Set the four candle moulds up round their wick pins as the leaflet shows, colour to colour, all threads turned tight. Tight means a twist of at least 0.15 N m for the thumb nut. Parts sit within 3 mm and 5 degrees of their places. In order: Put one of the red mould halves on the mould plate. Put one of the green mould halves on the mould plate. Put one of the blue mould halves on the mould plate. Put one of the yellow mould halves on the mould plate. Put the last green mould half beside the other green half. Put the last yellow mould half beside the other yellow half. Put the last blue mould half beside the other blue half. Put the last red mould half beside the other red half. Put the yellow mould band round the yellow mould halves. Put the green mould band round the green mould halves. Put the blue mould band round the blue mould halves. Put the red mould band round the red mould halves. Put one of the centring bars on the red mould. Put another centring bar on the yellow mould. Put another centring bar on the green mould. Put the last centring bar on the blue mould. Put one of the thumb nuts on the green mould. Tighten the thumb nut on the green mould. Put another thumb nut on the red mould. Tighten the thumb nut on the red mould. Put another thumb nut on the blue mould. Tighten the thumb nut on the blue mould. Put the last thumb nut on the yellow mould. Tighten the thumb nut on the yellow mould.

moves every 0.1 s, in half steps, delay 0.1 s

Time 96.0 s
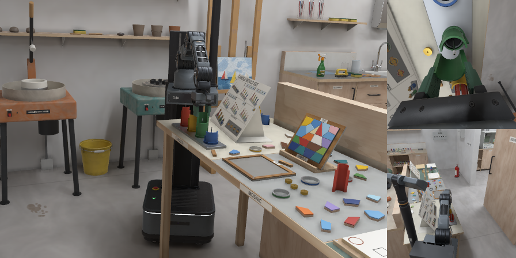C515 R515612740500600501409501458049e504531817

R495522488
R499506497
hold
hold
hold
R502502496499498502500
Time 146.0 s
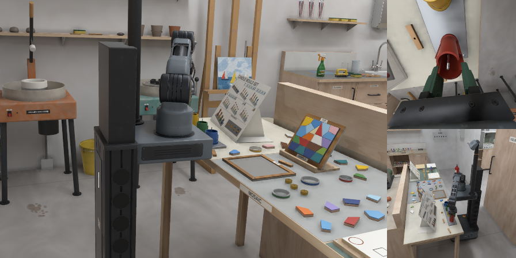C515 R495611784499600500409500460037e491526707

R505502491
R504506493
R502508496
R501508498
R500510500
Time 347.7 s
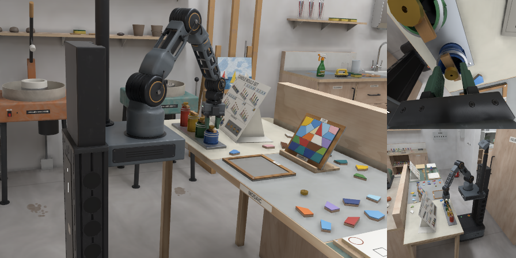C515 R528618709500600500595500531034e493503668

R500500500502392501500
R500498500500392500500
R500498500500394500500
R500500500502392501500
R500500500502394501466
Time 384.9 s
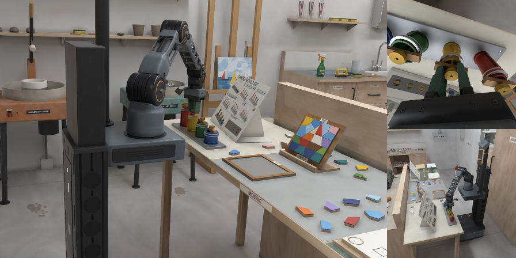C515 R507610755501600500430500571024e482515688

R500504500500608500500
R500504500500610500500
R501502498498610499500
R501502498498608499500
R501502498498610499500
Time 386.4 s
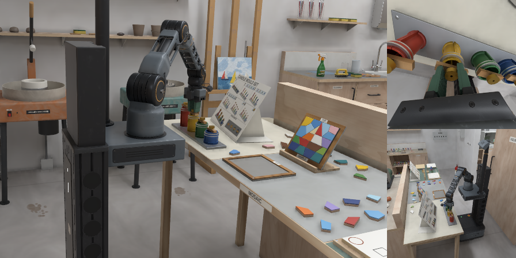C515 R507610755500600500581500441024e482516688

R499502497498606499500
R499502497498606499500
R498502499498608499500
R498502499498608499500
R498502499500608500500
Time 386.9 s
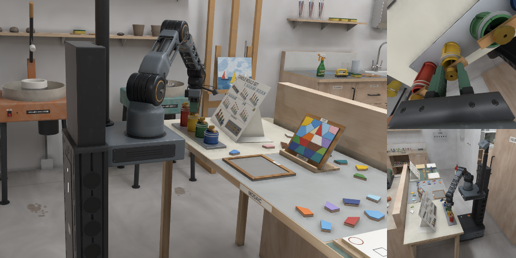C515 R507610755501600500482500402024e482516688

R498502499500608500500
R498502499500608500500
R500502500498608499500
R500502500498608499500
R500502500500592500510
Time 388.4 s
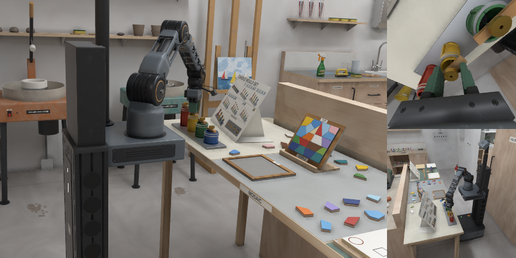C515 R507611755501600500487500401034e482516688

R500500500502392501500
R501500498500392500500
R500500500500394500500
R500500500499392502500
R500500500499394502500
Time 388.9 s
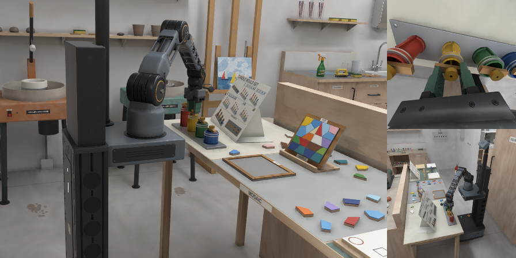C515 R507611755501600500572500431034e482516688

R500500500500392500500
R500500500500394500500
R500500500502392501500
R500500500501392503500
R501498498500392500500
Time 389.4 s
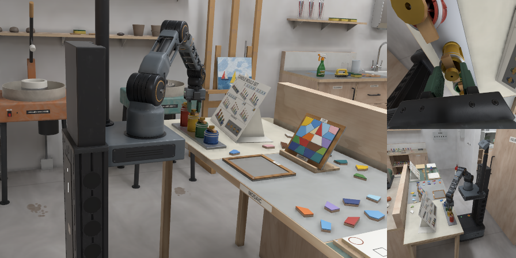C515 R507611755501600500597499525034e482516688

R500500500500392500500
R500500500500392500500
R500500500500394500500
R500500500500392500500
R500500500499392502500
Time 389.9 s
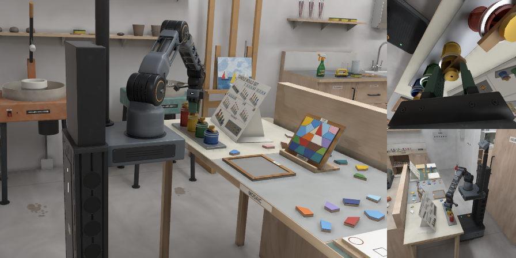C515 R507611755501600500528500596034e482516688

R500500500501394503466
R501500498502392501500
R501498498500400500500
R500498500500438500500
hold
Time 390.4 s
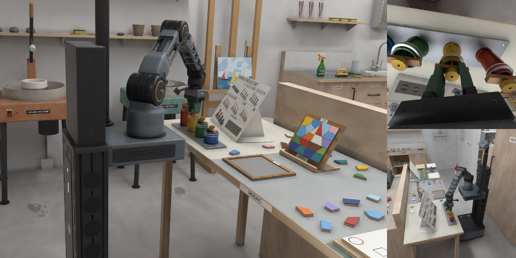C515 R507611755501600500433500574030e482516688

hold
hold
R500500500500500500500
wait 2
R500500500500546500500
R500500500500592500500
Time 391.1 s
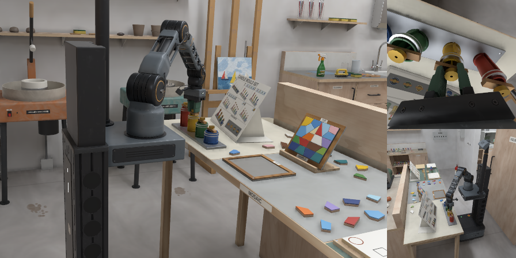C515 R507610755501600500421501561024e482516688

R500500500500606500500
R500500500500606500500
R501500498500606500500
R501500498498608499500
R501500498498608499500
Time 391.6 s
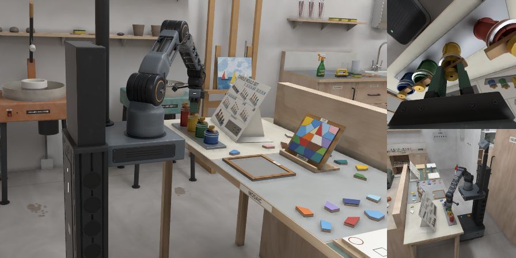C515 R507610755500600500504500600024e482516688

R501500498498606499500
R501500498498608499500
R501500498498608499500
R501500498498606499500
R499500497498608499500
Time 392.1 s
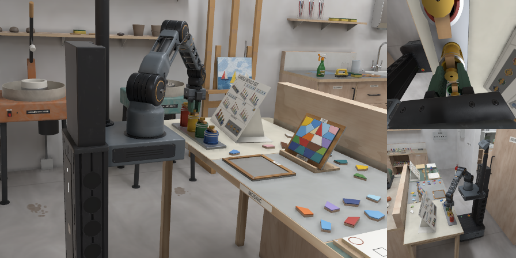C515 R507610755500600500592500539024e482516688

R499500497498608499500
R499500497498608499500
R499500497498606499500
R499500497498608499500
R499500497498608499500
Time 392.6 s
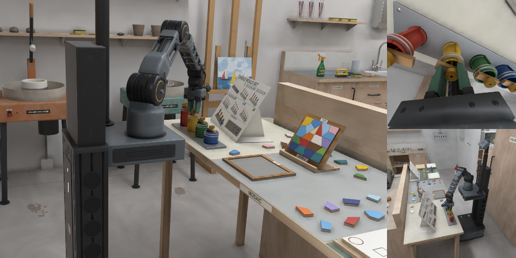C515 R507611755500600501587500450024e482516688

R499500497498606499500
R499500497498606499500
R499500497498608499500
R498500499498610499500
R498500499498606499500
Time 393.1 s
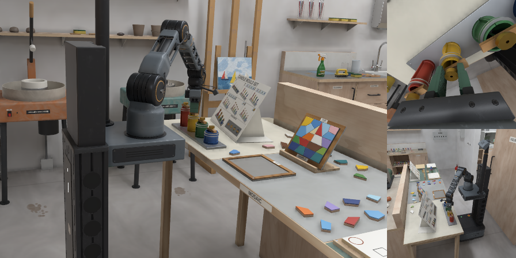C515 R508611755500600501491501400024e482515688

R498500499497606501500
R498500499497608501500
R498500499498608499500
R498500499500608500500
R500500500500608500500
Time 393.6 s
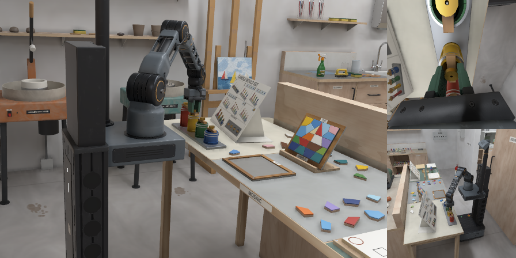C515 R507611755501600500410501456024e482516688

R500500500500592500510
R500500500500518500500
R500500500500434500500
R500500500500398500500
R500500500500392500500
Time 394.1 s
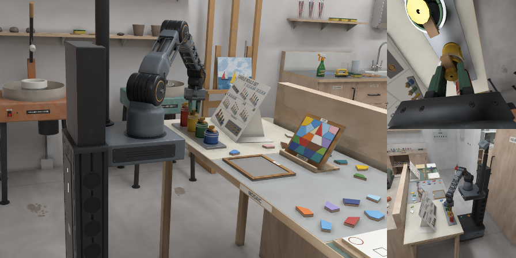C515 R507611755501600500405501469029e482516688

R500500500499394502500
R500498500499392502500
R500498500502392501500
R500500500502392501500
R500500500500392500500
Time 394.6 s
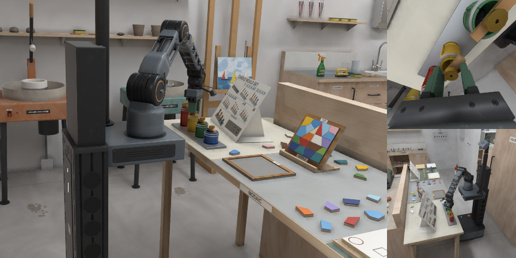C515 R507610755501600500477500403034e482516688

R500500500500392500500
R500500500499394502500
R501500498499394502500
R500500500500394500500
R500500500500392500500
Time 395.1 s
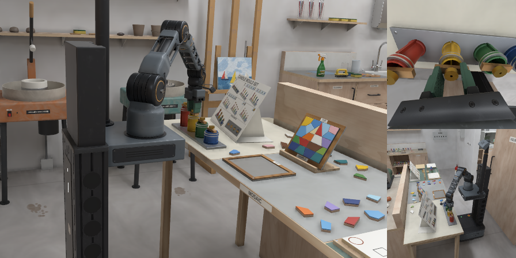C515 R507611755500600500572500430034e482516688

R500500500500392500500
R500500500499392502500
R500498500499392502500
R500500500502394501500
R501500498502394501500
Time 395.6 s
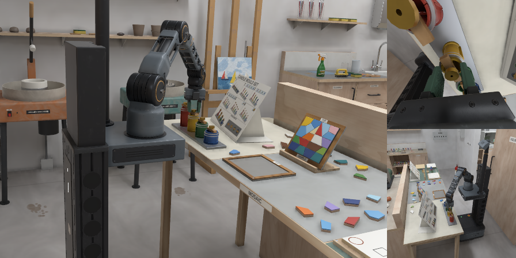C515 R507610755500600500597500525034e482516689

R501500498500392500500
R500500500500394500500
R500500500500392500500
R500500500500392500500
R500500500499394502500
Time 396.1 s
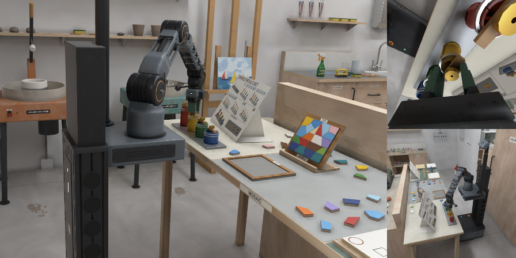C515 R507611755501600500538500593034e482516688

R500500500499392502500
R500500500502390501466
R500498500502392501500
R500498500500402500500
R500500500500440500500
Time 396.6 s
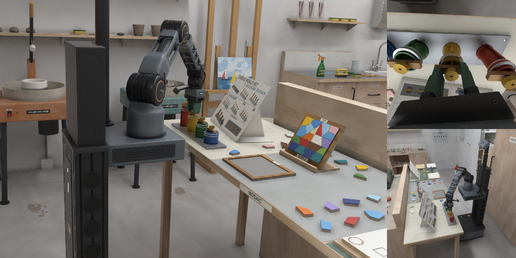C515 R507610755501600500433500574030e482516688

R500500500500478500500
hold
hold
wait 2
R500500500500546500500
R500500500500592500500
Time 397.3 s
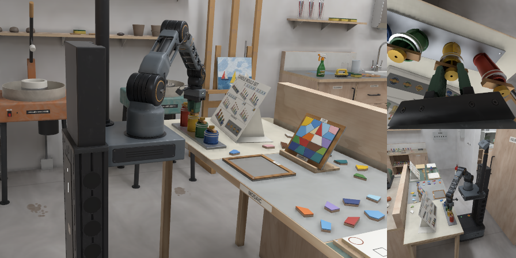C515 R507610755501600500420501561025e482516688

R500500500500608500500
R500500500500608500500
R500500500500608500500
R501500498498606499500
R501500498498606499500
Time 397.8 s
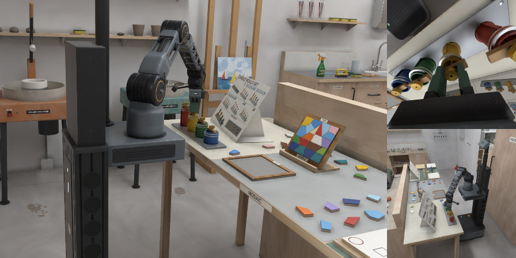C515 R507610755500600500504500600025e482516688

R501500498498606499500
R501500498498606499500
R501500498498608499500
R501500498498608499500
R499500497498608499500
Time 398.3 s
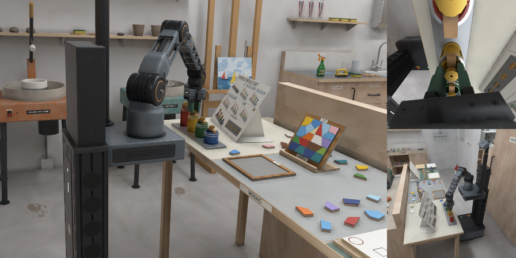C515 R507611755500600500582500557025e482516688

R499500497498608499500
R499500497498608499500
R499500497498606499500
R499500497498608499500
R499500497498608499500
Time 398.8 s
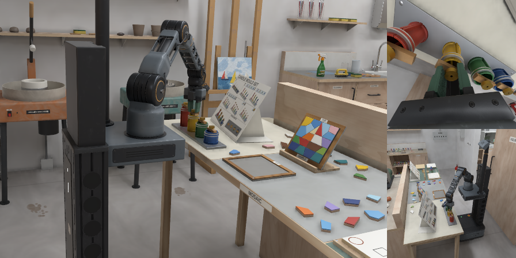C515 R507611755500600500591500459025e482516688

R499500497498608499500
R499500497498608499500
R499500497498608499500
R498500499498608499500
R498500499498602499500
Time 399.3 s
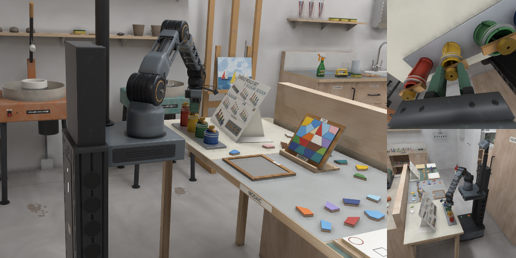C515 R507611755500600501502501400025e482515688

R500500500500500500500
hold
hold
hold
hold
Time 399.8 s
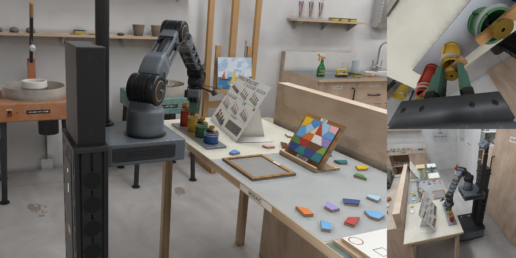C515 R507611755501600501481501402024e482516688

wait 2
R500500500500502500500
R500500500500514500500
R500500500500530500500
R500500500500536500500
R500500500500538500500
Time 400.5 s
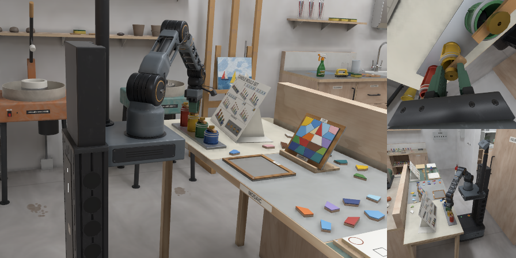C515 R507611755501600501468501405024e482516688

R500500500500538500500
R500500500500534500500
R500500500500520500500
hold
hold
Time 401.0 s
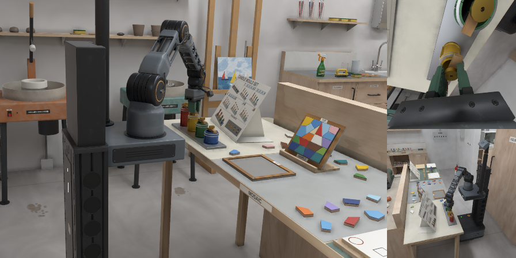C515 R507611755501600501444501417023e482516688

R500500500500502500513
hold
hold
hold
hold
hold
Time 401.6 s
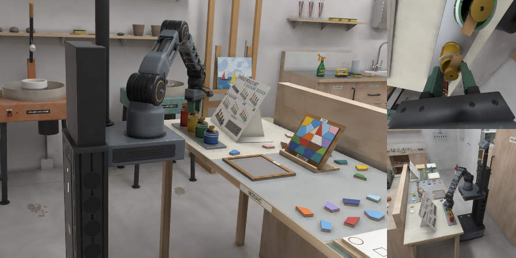C515 R507611755500600500444501417036e482516688

R501496498
R500480500
R499460497499500502524
R492438480499496502500
R488422459500492500500
R480418435500486500500
